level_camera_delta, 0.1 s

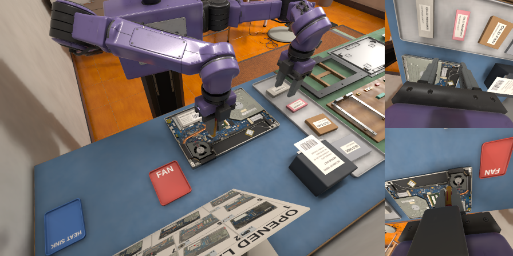R 42 453 359, 0 100 0, -88 0 -47, 16. L 304 469 540, 0 100 0, 46 0 -89, 50. Base. Camera 1390, -3 78 62, 100 4 0

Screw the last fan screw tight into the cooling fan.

R499500498500416500484 L500500500 B500500500
